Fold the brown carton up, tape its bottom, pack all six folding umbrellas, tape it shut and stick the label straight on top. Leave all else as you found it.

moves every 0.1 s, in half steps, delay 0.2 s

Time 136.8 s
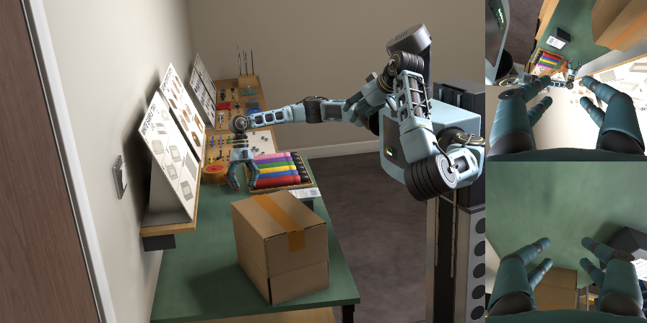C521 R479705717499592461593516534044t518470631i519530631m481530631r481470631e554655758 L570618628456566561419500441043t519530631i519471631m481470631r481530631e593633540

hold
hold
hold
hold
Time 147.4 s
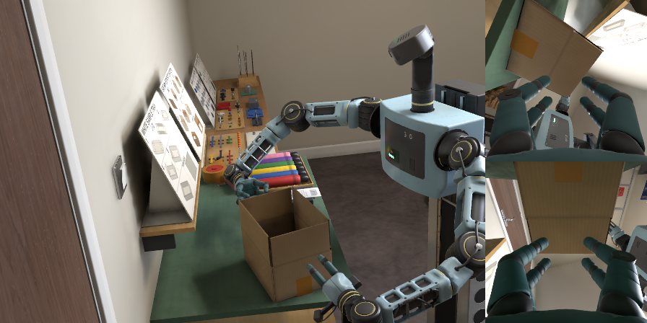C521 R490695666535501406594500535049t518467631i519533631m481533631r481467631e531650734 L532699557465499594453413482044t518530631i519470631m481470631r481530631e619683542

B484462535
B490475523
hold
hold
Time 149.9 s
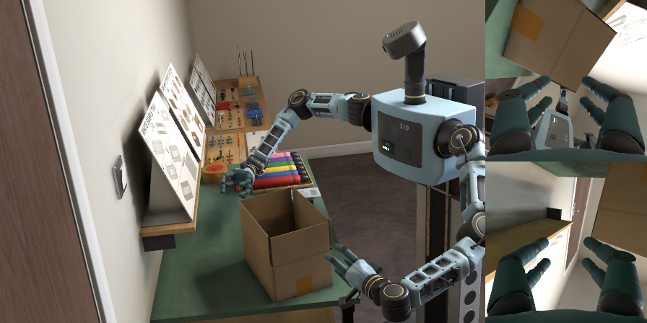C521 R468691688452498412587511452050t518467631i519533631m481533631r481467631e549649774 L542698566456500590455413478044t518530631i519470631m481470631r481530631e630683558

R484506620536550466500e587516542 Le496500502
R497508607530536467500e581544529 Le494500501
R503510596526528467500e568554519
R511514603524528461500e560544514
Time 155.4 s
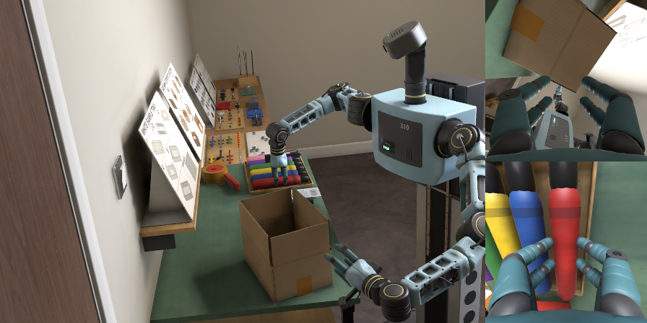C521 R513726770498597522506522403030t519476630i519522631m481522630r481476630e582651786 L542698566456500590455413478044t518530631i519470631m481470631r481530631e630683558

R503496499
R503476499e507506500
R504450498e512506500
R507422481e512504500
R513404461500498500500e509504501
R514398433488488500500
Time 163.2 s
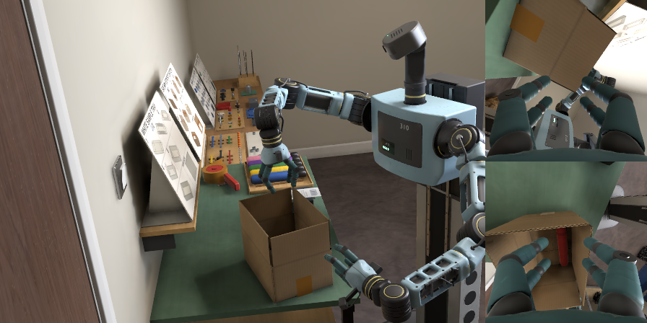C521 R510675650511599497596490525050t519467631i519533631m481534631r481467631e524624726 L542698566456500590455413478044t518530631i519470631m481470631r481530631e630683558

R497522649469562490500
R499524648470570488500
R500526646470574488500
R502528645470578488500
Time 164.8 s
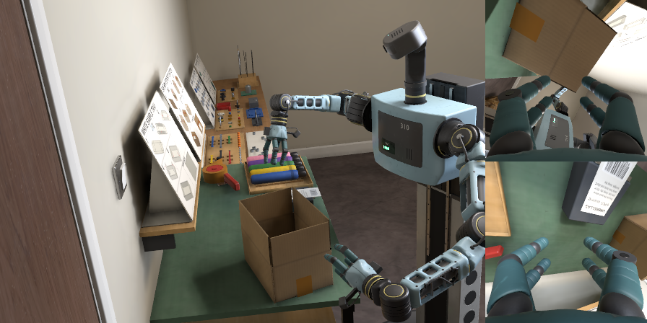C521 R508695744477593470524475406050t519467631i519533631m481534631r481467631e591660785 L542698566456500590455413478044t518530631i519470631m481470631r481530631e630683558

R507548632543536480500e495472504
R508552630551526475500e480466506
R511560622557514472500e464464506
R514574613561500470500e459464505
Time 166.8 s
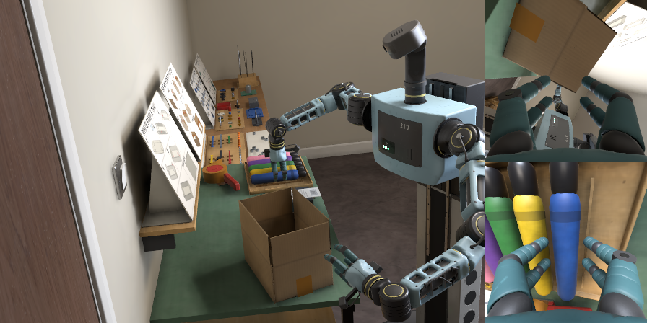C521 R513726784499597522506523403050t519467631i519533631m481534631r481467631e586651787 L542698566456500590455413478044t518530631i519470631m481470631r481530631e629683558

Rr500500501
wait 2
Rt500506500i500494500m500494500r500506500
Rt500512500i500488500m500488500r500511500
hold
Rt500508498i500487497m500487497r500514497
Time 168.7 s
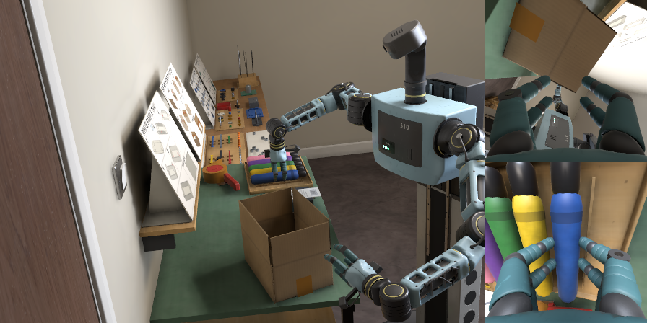C521 R513725784498597522506522403031t519477630i519525631m481525631r481477630e587651787 L542698567456500590455413478044t518530631i519470631m481470631r481530631e629683558

R513398426491488504500
R511404403478474505500
R507416387470460507500
R505424378466450505500e500516500
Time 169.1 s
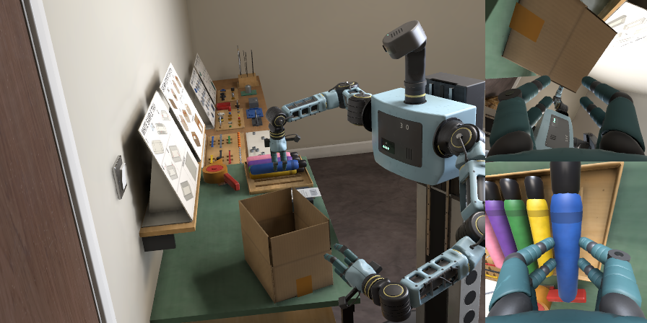C521 R515708774495598518511518402031t519477630i519525631m481525631r481477630e590651787 L542698567456500590455413478044t518530631i519470631m481470631r481530631e629683558

R502430372466444505500e486516500
R502434369466440505500e472514499
R500440368469436504500e456508499
R498442367472434504500e444504498
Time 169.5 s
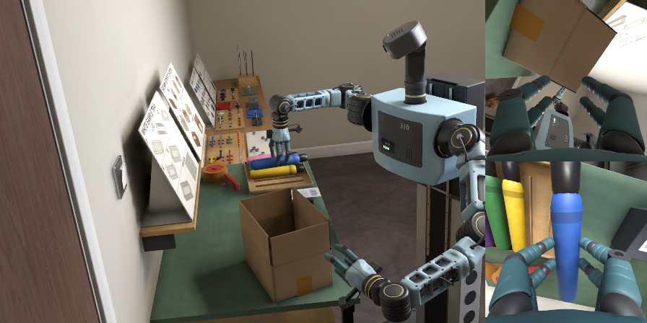C521 R515696754490599498539502408031t519477630i519525631m481525631r481477630e589653787 L542698566456500590455413478044t518530631i519470631m481470631r481530631e630683558

R498446364475434503500e428496495
R496448363476432501500e412486490
R495452360478432498500e401476485
R495452360480432497500e386470471
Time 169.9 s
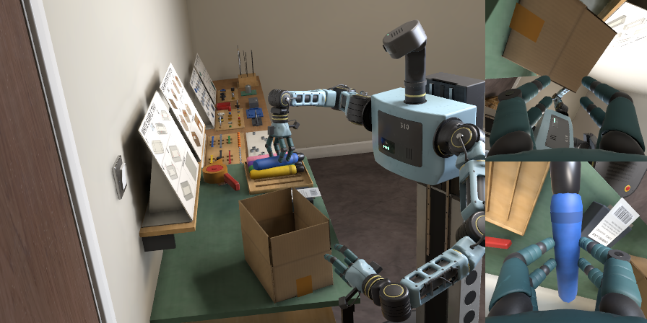C521 R514688734492598482566492425031t519477630i519525631m481525631r481477630e578653786 L542698566456500590455413478044t518530631i519470631m481470631r481530631e629683558

R494454359484434495500
R494456359487434494500
R495458358489438491500
R494460355492442490500
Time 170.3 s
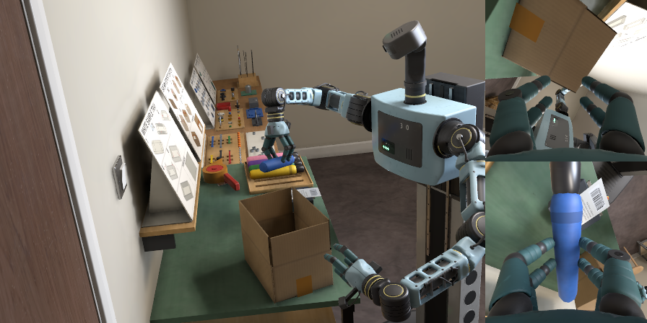C521 R513680709505596471590483460031t519477630i519525631m481525631r481477630e559647780 L542698567456500590455413478044t518530631i519470631m481470631r481530631e630683558

R494462355494448491500i500469486
R494464355495452492500
R495466353495458492500
R495468353497462493500
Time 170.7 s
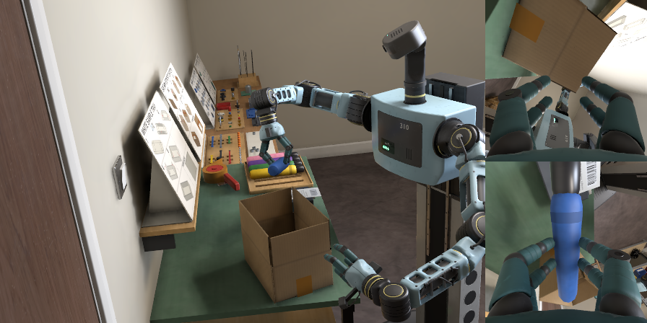C521 R512675688518594472597478487031t519477630i519525631m481525631r481477630e539638765 L542698566456500590455413478044t518530631i519470631m481470631r481530631e630683558

R495470353499466497500e426460357
R495472353501470503500e441460352
R496476351506472513500e457458346
R496480351511472524500e474456338
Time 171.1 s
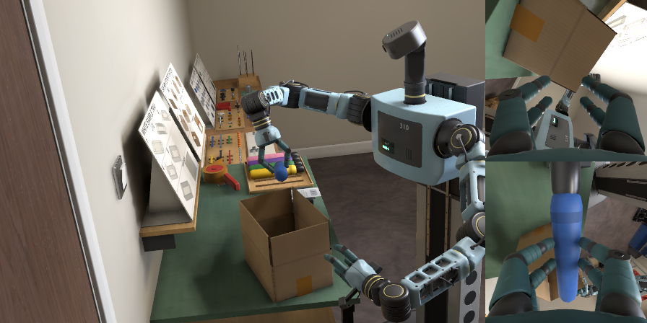C521 R510669662528593478596474511031t519477630i519525631m481525631r481477630e526632743 L542698566456500590455413478044t518530631i519470631m481470631r481530631e630683558

R497484350517472537500
R497490350521472549500
R499502351520476550500
R498520360516482543500
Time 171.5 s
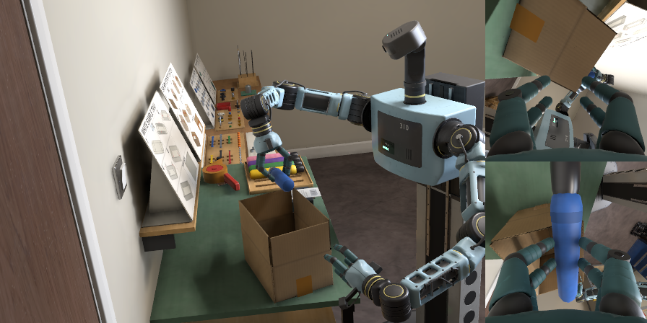C521 R509667641518598488596485523031t519477630i519525631m481525631r481477630e523624716 L542698566456500590455413478044t518530631i519470631m481470631r481530631e630683558

R496554389508490529500
R496590424
R496620462499498509500
R495636485
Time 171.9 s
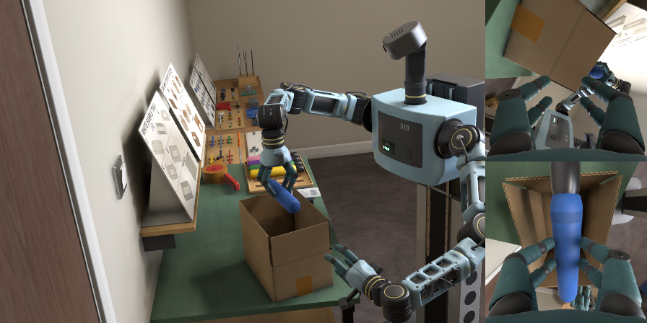C521 R508674618497600499595503532031t519477630i519525631m481525631r481477630e528625693 L542698566456500590455413478044t518530631i519470631m481470631r481530631e630683558

R498644496497500505500t500516495m500469486
R497644501
R499640502498500503500
R501632503
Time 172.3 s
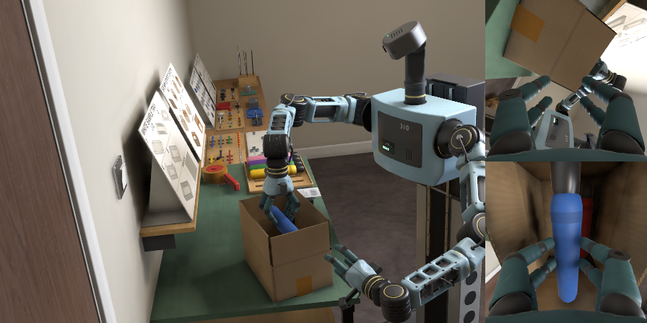C521 R507697615495600498594505532031t519477630i519525631m481525631r481477630e526635691 L542698566456500590455413478044t518530631i519470631m481470631r481530631e630683558

R502626504
R507616504
R516586508501500494500
R526552511504500486500
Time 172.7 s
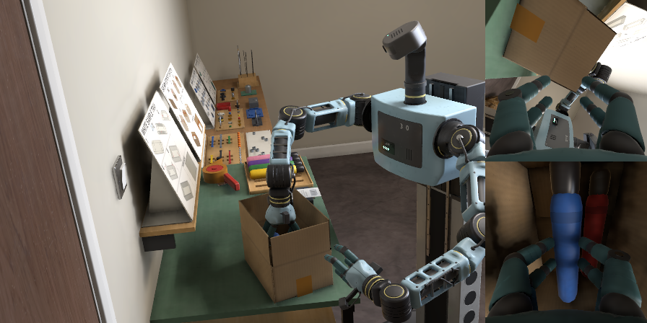C521 R507716615495600498594506533031t519477630i519525631m481525631r481477630e526645689 L542698566456500590455413478044t518530631i519470631m481470631r481530631e630683558

R523522512504500486500
R515508510
hold
hold
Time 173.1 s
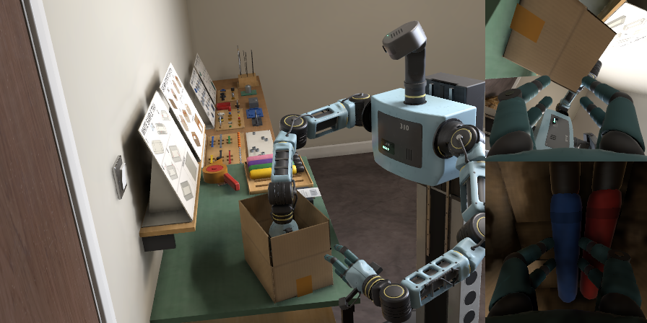C521 R510725617501600500595499533031t519477630i519524631m481525631r481477630e527649689 L542698566456500590455413478044t518530631i519470631m481470631r481530631e630683558

hold
hold
hold
hold
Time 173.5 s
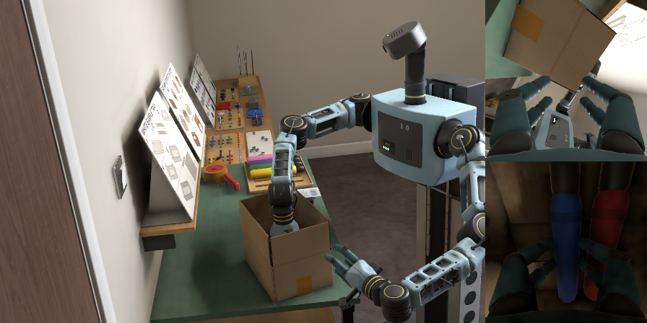C521 R510725617502600500595498533031t519477630i519524631m481525631r481477630e527649689 L542698566456500590455413478044t518530631i519470631m481470631r481530631e630683558

R501498506
hold
hold
hold
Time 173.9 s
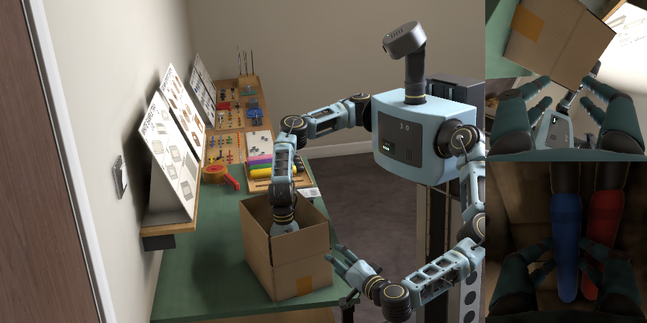C521 R510725617502600500595498533031t519477630i519524631m481525631r481477630e527649689 L542698566456500590455413478044t518530631i519470631m481470631r481530631e630683558

hold
Rt500508498i500484495m500484495r500514496
Rt500499500i500499500m500499500r500499500
Rt500498500i500502500m500502500r500498500
Rt500497500i500504500m500504500r500497500
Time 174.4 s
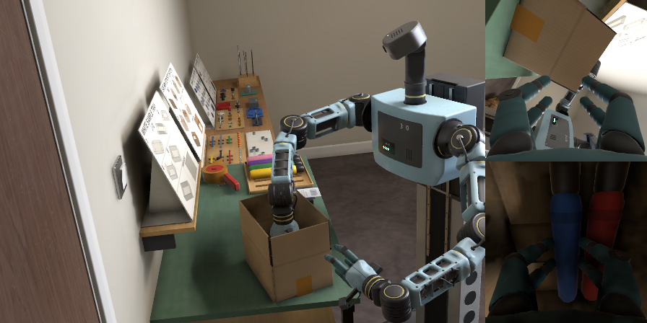C521 R510725617502600500595498533034t519475630i519525631m481526631r481475631e527649689 L542698566456500590455413478044t518530631i519470631m481470631r481530631e630683558

Rt500493500i500507500m500508500r500492500
Ri500508500m500508500
Ri500508500m500508500
Rt500498501i500506500m500507500
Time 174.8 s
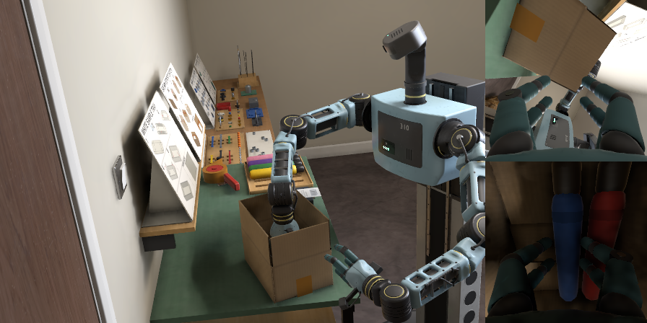C521 R510725617502600500595498533045t519469630i519530631m481531631r481470631e527649689 L542698566456500590455413478044t518530631i519470631m481470631r481530631e630683558

R502496504i500505500
R502484504i500505500
R502464504m500504501
R501438503i500500501m500501501
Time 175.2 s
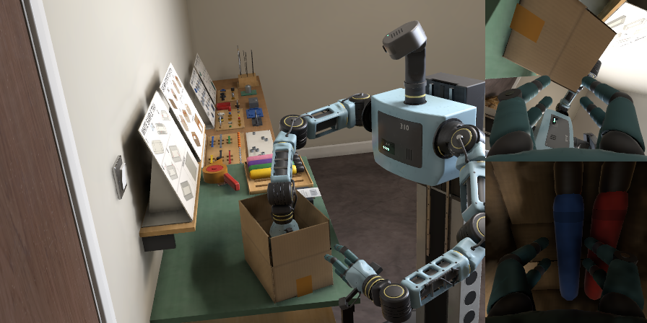C521 R510724617502600501595498533052t519467631i519535631m481536631r481467631e526649689 L542698566456500590455413478044t518530631i519470631m481470631r481530631e630683558

R499410502i500497500m500497500
R501386503m500496500
R501368503i500497500
R501360503m500498500e507432504
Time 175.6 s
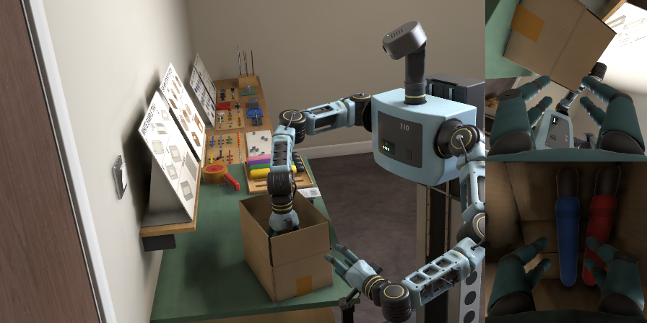C521 R510712617501600500595499533051t519467631i519535631m481535631r481467631e526643691 L542698566456500590455413478044t518530631i519470631m481470631r481530631e630683558

R502356501500500500500
R502356501
R498368518
R493394550
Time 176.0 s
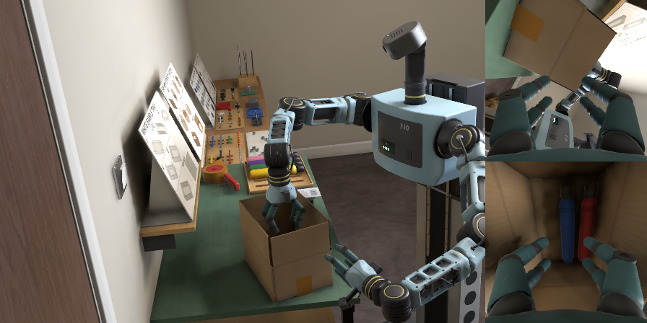C521 R510689617501600500595499532049t519467631i519533631m481534631r481467631e527631692 L542698566456500590455413478044t518530631i519470631m481470631r481530631e630683558

R488428587
R487462619
R489486639500502500500
R492502646498506499500
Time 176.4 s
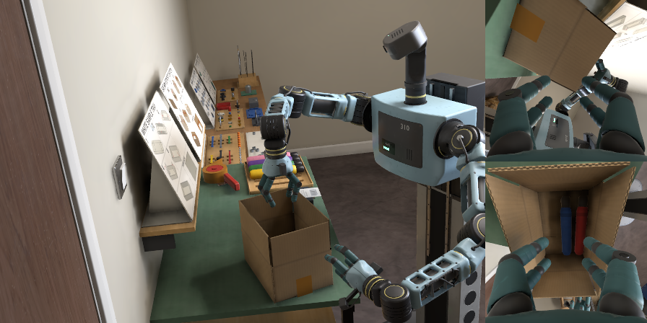C521 R508674630501600499595500532049t519467631i519533631m481534631r481467631e525625703 L542698566456500590455413478044t518530631i519470631m481470631r481530631e630683558

R495510648492516497500
R498514647484526495500
R498516650478538493500
R498518650473546490500
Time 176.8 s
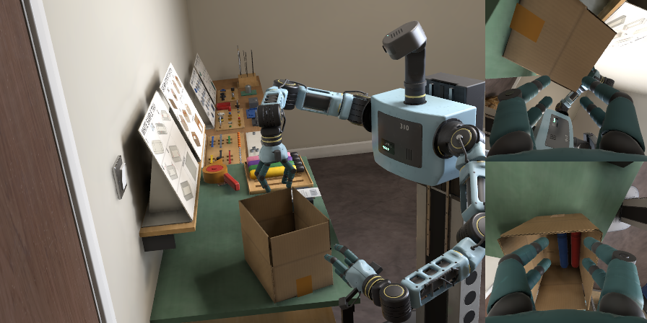C521 R507675651501600495597501526049t519467631i519533631m481534631r481467631e523626729 L542698566456500590455413478044t518530631i519470631m481470631r481530631e630683558

R501520649470554491500
R502522648469560490500
R504522649469564490500
R503524646470568488500
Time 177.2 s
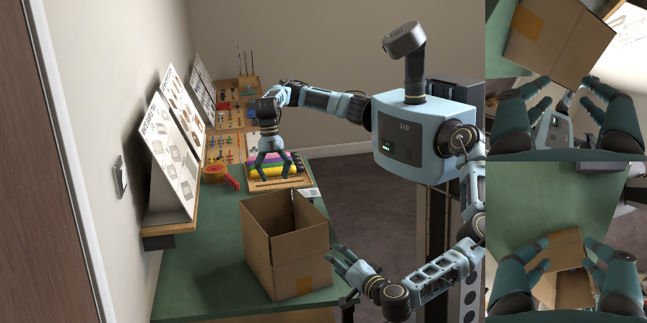C521 R506678674501597478600499498049t519467631i519533631m481534631r481467631e533635758 L542698566456500590455413478044t518530631i519470631m481470631r481530631e630683558

R505526647471572489500
R505526647474574489500e649566593
R506526645478576491500e648568569
R505528642484574492500
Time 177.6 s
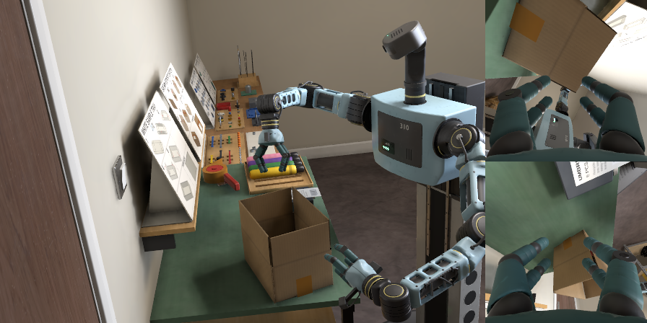C521 R506682698494592462591490460049t519467631i519533631m481534631r481467631e556646779 L542698566456500590455413478044t518530631i519470631m481470631r481530631e630683558

R506530641488572493500
R506532641494570491500
R509532640499568490500e603530508
R506532641504564490500e586520502
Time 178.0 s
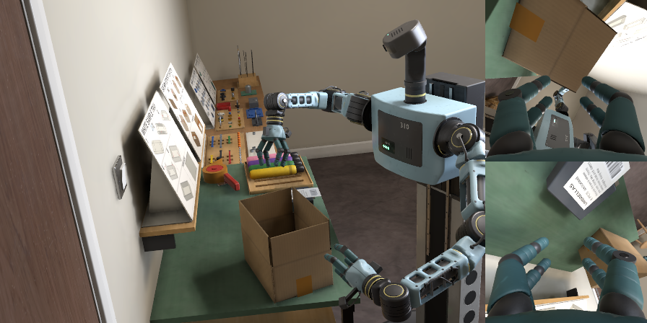C521 R507686721481589458568481429049t519467631i519533631m481534631r481467631e579655785 L542698566456500590455413478044t518530631i519470631m481470631r481530631e629683558

R507532639509560489500e569514499
R506532641514556490500e556502497
R509534640516552486500e546496498
R507536639520550484500e531488500
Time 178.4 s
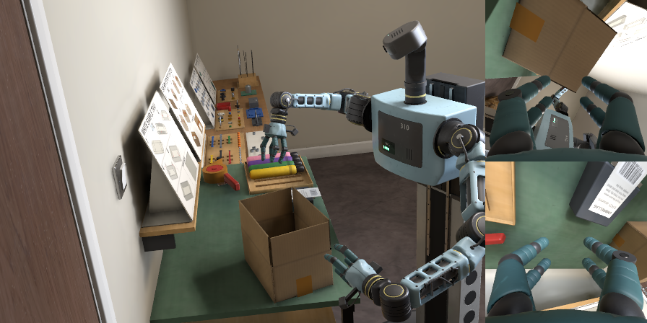C521 R507692747473592470535481408049t519467631i519533631m481534631r481467631e592659786 L542698566456500590455413478044t518530631i519470631m481470631r481530631e630683558

R508540637523544482500e513486501
R508542637529540480500e501482503
R510546636535532477500
R511548634543524473500
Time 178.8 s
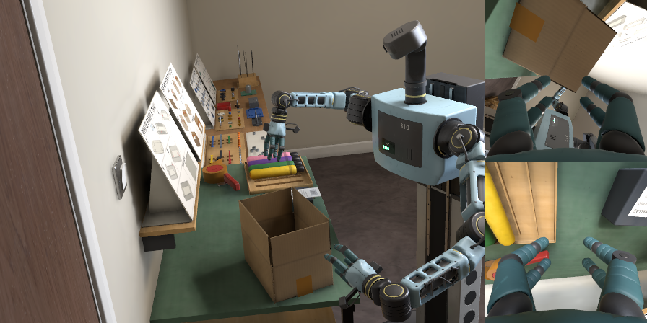C521 R508698766476596485512488402049t519467631i519533631m481534631r481467631e596657786 L542698566456500590455413478044t518530631i519470631m481470631r481530631e630683558

R513558626549512471500
R518570615552500469500e459470505
R519566590545492474500
R514544556
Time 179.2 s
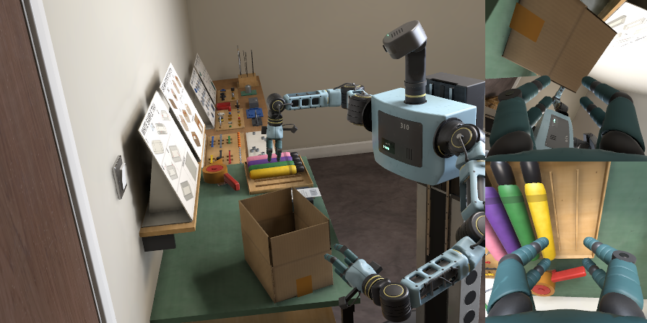C521 R511709790493599514504514401049t519467631i519533631m481534631r481467631e591651787 L542698566456500590455413478044t518530631i519470631m481470631r481530631e629683558

hold
hold
hold
hold
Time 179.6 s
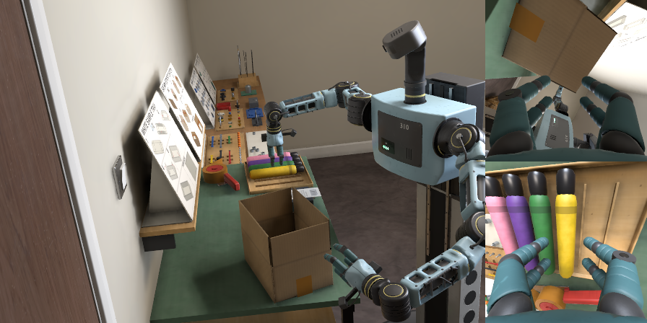C521 R512713795498598522508522403049t519467631i519533631m481534631r481467631e589650787 L542698567456500590455413478044t518530631i519470631m481470631r481530631e630683558

hold
hold
R503500499
R502500497
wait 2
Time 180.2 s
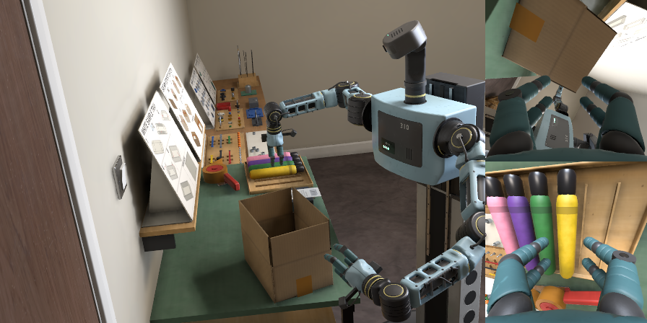C521 R512713795498597522508523403049t519467631i519533631m481534631r481467631e589650787 L542698567456500590455413478044t518530631i519470631m481470631r481530631e629683558

hold
hold
R502522501500502500500
R502546504
R501558506
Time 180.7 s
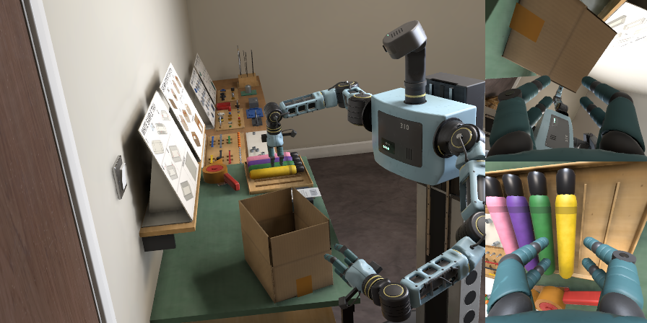C521 R512714795498597522507523403049t519467631i519533631m481534631r481467631e589650787 L542698566456500590455413478044t518530631i519470631m481470631r481530631e629683558

R502554508500502500500
R500544507
R502536508e491508499
R501524506
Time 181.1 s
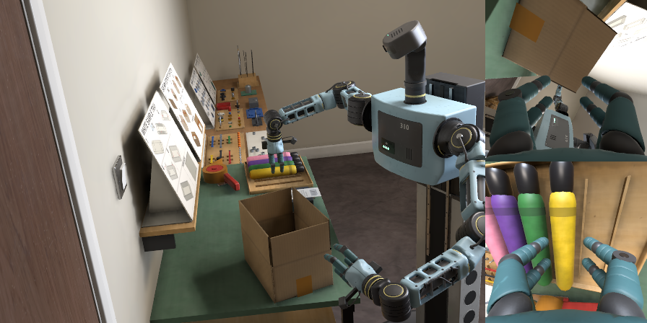C521 R512723796499597522506522403049t519467631i519533631m481534631r481467631e586650787 L542698567456500590455413478044t518530631i519470631m481470631r481530631e629683558

hold
hold
hold
hold
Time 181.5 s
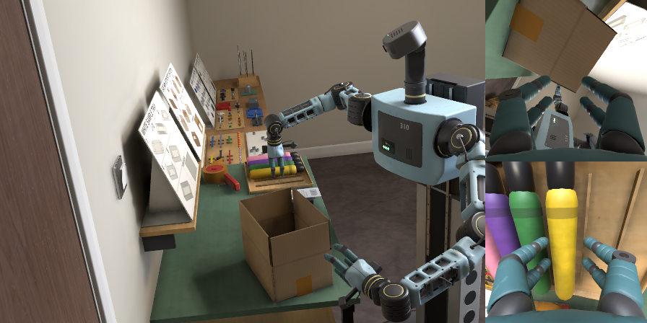C521 R511726796499597522506523403049t519467631i519533631m481534631r481467631e586651787 L542698567456500590455413478044t518530631i519470631m481470631r481530631e630683558

Rt500512500i500488500m500488500r500512500
hold
Rt500501500i500498500m500498500r500502500
Rt500505497i500490496m500490496r500510496
Rt500513494i500478491m500479491r500522491
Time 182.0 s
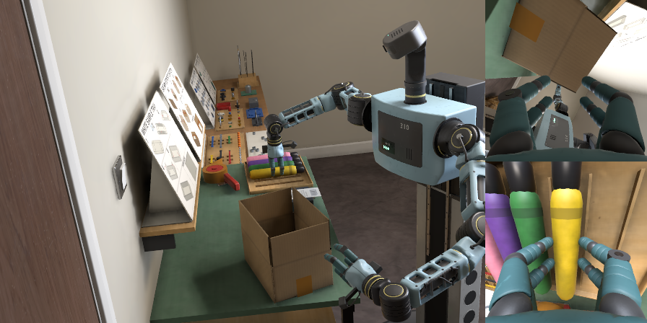C521 R511726797499597523506523403035t519475632i519526632m481525631r481474631e586651787 L542698567456500590455413478044t518530631i519470631m481470631r481530631e630683558

Rt500518493i500473489m500473489r500528489
Ri500473489r500527489
Rm500475490
hold
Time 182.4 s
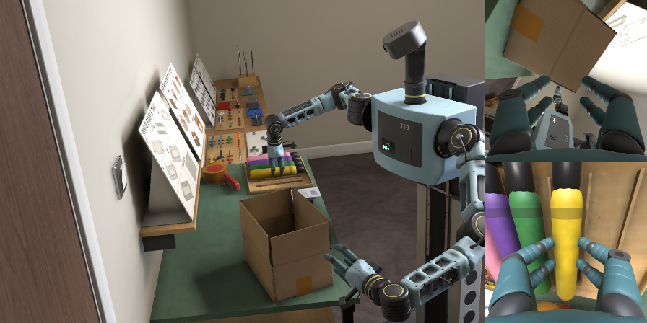C521 R511726796498597523506523403030t519477629i519523630m481522630r481476630e586651787 L542698567456500590455413478044t518530631i519470631m481470631r481530631e629683558

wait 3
R503474499
R503448495
R507420478
R511404455500498500500e519498500
R512400425493490503500
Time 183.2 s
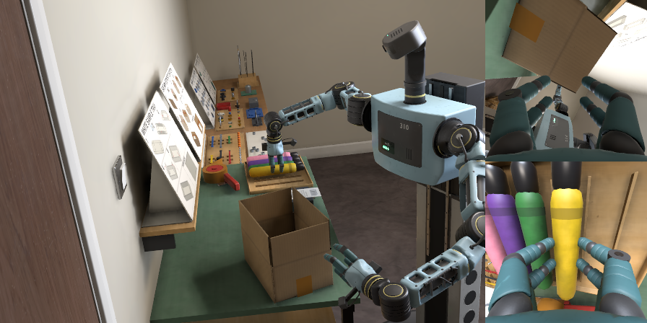C521 R512720796499597522506522403030t519477629i519523630m481523630r481477630e588650787 L542698567456500590455413478044t518530631i519470631m481470631r481530631e630683558

R509406402484478507500
R507418387476466508500
R505426378473456509500e513516499
R502434372473450509500
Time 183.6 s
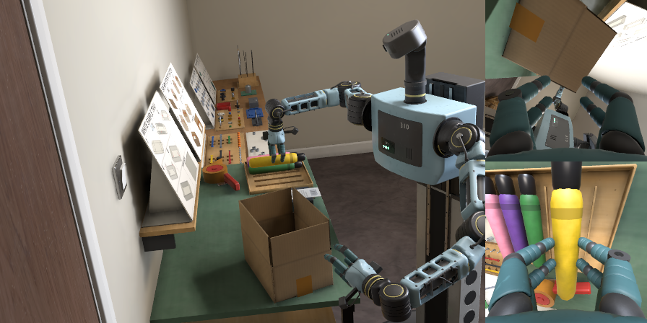C521 R513703779493599514518515403030t519477629i519523630m481523630r481477630e592650787 L542698566456500590455413478044t518530631i519470631m481470631r481530631e629683558

R502438369475446510500
R500442368476444508500
R498444367478442510500e465506499
R498448364479440508500e453506499
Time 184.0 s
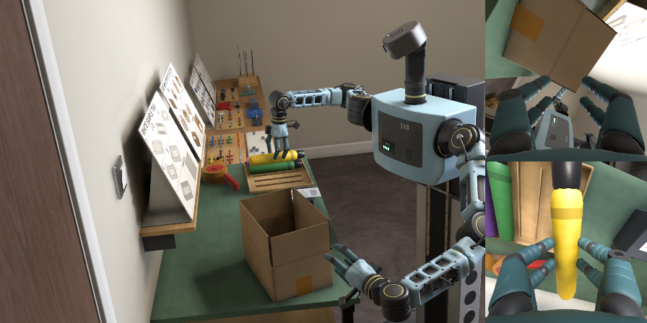C521 R513694758486599497546504411030t519477629i519523630m481523630r481477630e591652787 L542698567456500590455413478044t518530631i519470631m481470631r481530631e630683558

R496450363481440507500e440502498
R496454363482438506500e426496494
R497456361485438505500
R495456360486436503500
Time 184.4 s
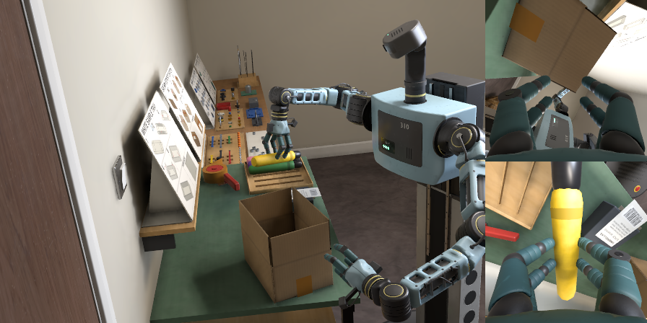C521 R512687738485598484569499428030t519477629i519523630m481523630r481477630e582652786 L542698566456500590455413478044t518530631i519470631m481470631r481530631e629683558

R495456360488436500500
R494458359489438498500
R494460359492440497500
R493462356493444496500
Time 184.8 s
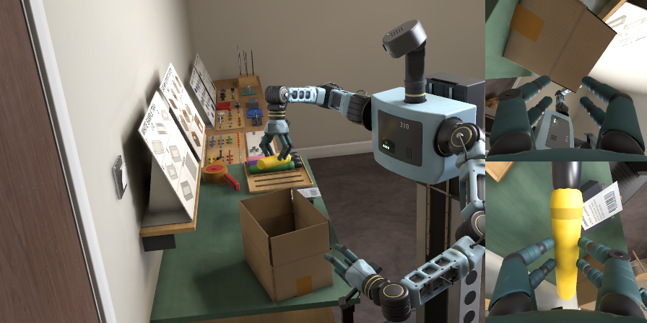C521 R511680715492596475590496457030t519477629i519523630m481523630r481477630e565648783 L542698566456500590455413478044t518530631i519470631m481470631r481530631e629683558

R493464356495446497500
R493466356496452495500
R493468356497454493500
R494468355499460494500
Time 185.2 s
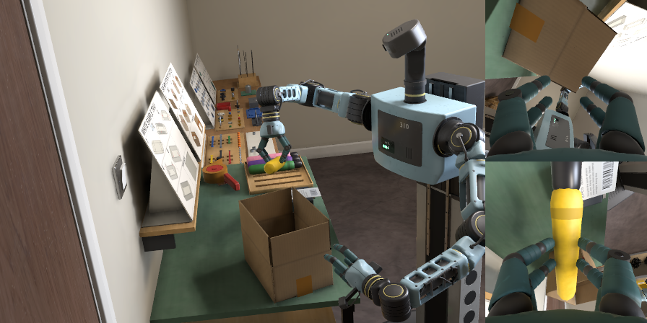C521 R509675692504596472599492487030t519477629i519523630m481522630r481477630e545640772 L542698566456500590455413478044t518530631i519470631m481470631r481530631e629683558

R494470355500464496500
R495472353501468498500t500514496i500473488m500474489
R495474353503472502500e437462359
R495478353506474509500e451460349
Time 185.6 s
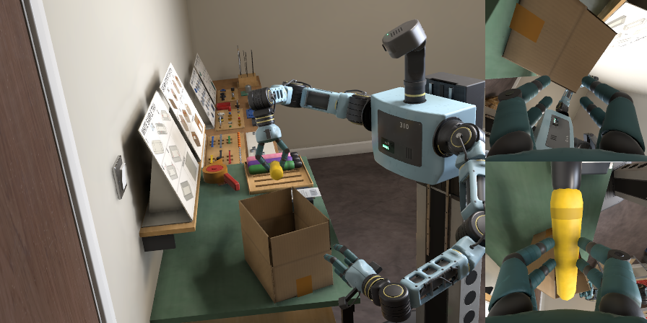C521 R508670669513596475599489508030t519477629i519523630m481522630r481477630e530635752 L542698566456500590455413478044t518530631i519470631m481470631r481530631e630683558

R495480353511476516500e466458342
R496484351518478528500e483456334
R496488351522478537500
R496496351521482542500
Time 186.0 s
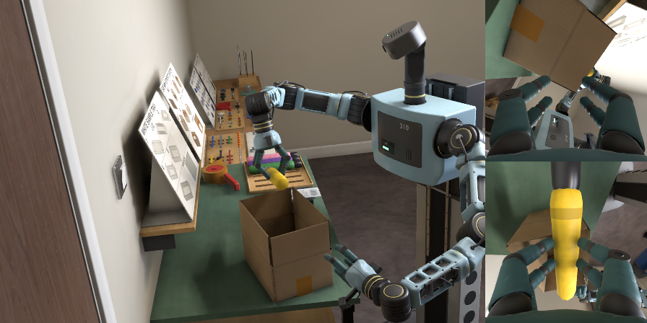C521 R506667642508599485597496523030t519476630i519523630m481522630r481476630e523628727 L542698566456500590455413478044t518530631i519470631m481470631r481530631e630683558

R496508356520484540500
R496534375511490531500
R494564397
R491598435499498513500
